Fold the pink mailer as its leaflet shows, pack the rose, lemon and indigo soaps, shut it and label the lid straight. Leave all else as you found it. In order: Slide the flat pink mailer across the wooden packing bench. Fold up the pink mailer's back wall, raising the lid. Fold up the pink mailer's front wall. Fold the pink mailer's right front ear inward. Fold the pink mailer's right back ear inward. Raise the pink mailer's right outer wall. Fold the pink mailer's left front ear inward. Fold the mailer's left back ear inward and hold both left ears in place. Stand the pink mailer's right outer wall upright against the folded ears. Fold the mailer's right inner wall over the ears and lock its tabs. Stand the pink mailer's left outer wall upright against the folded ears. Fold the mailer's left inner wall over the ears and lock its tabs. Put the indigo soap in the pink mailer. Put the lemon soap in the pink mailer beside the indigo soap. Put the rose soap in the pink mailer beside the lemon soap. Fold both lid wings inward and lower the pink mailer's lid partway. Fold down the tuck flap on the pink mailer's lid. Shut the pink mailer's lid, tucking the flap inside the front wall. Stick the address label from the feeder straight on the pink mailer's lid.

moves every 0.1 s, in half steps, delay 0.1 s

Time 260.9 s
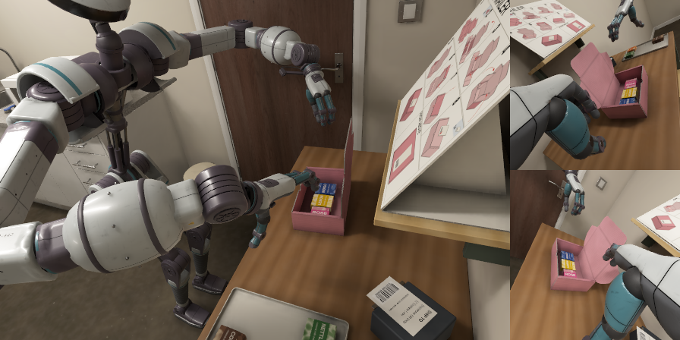C535 R493636391515598515573479565119t521456631i530660631m506659632e359587337 L536638510507597476474525593036t521470653i530413655m505414654e468582643

R508496507494492494500t500506504i500494506m500494506 L500494488503512490500t500506500i500495500m501495500
R512492514487482490500t500508508i500491508m500491508 L499488478506522482500t500509500i500492500m500491500
R516490516485478486500t500510509i500489509m500490509 L500486472506526478500t500511500i500490500m500490500
R516488516485476486500t500511509i500489509m500489509 L501486470507528476500t500511500i500489500m500489500
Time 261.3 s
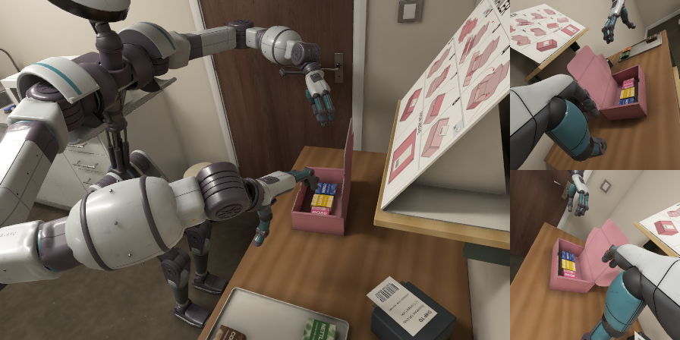C535 R495635393518598512568479570119t521460634i530655636m505654637e361587338 L536637508511597477483524595046t521475653i530409655m506409654e470583641

R514488515485476486500t500511508i500489509m500489509e520496502 L500486472507528476500t500509500i500491500m500492500
R516488516485478486500i500489508m500489508 L498486471507528476500m500495500
R516490516485478486500i500488507m500489507 L500486472506528478500
R516490516485476486500t500503501i500488507m500489506 L500486472506528478500
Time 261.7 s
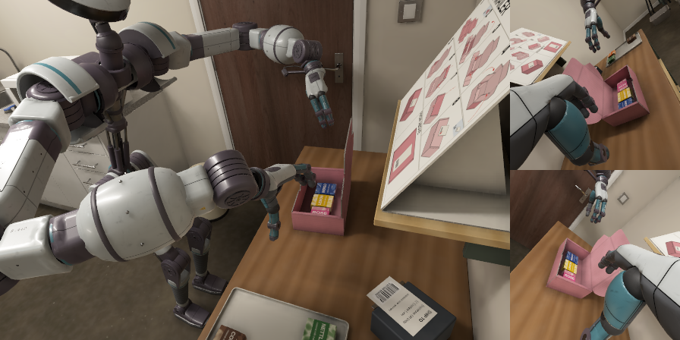C535 R498632396527596505553481582119t521473645i530641647m506641649e365587338 L536634502523595478506521598069t521486653i530397655m506398654e474584637

R516488516485476486500t500503501i500489505m500489503 L500486472507528476500
R516488516485478486500t500505503i500489504m500489502 L500486472507528476500
R514490515485478486500t500507504i500490501m500489500 L500486472507528476500
R514490515485478486500t500509505i500491500m500489500 L499486474507528476500
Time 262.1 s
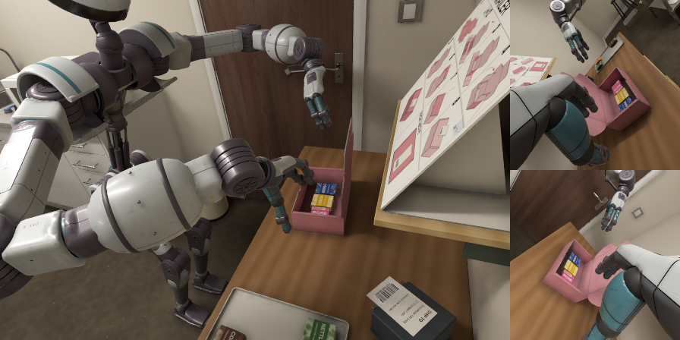C535 R502630399536593499537486592119t521478647i530627654m506627654e370587339 L537631497534591477529513595070t521487653i530397655m506397654e478586632

R516490516485476486500t500511504i500492499m500489500 L499486474507528476500
R516490516485476486500t500511503i500491500m500489500 L499488474506528478500e520498477
R514490515485478486500t500510501i500490500m500489500e521494503 L502486473506528478500e520496477
R514490515485478486500t500509500i500493500m500495500 L500488472507528476500
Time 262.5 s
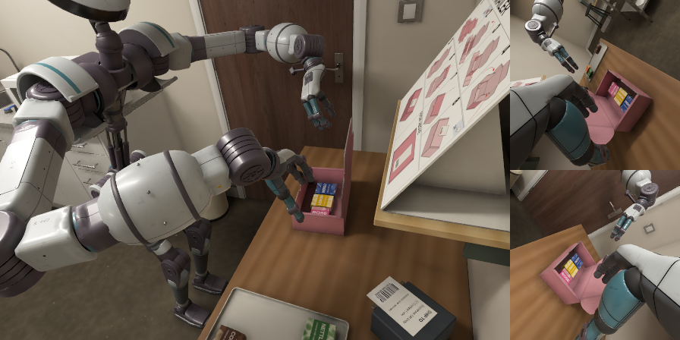C535 R506628402545589496520494598103t521490653i530614654m506613654e374588340 L537628491544586473549503587070t521487653i530397655m506397654e482587627

R515488514485478486500t500509500i500494500m500495500 L500486472507528476500
R515492514487476487500t500510500i500495500m500496500 L500488472507528476500
R515492514485476486500t500511500 L505488473507528476500
R516490516485478486500t500507500i500499500m500500501 L507490469507528476500
